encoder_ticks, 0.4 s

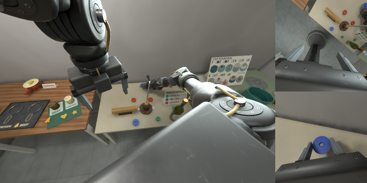R joints 61 39 -121 52 8 -8 -72, 693 -443 748, 74 6 -67, 9 -100 0, 58. L joints 134 -3 -84 112 -73 41 -146, 314 -44 1251, 0 0 -100, 0 -100 0, 110. Torso joints 803. Base. Camera 117 -39 1493, 55 -32 -77, -50 -86 0
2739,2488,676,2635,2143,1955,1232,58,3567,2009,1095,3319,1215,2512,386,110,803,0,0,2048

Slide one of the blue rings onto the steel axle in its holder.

2926,2652,629,2878,2089,2116,1033,48,3568,2009,1095,3319,1215,2512,387,110,803,0,0,2048
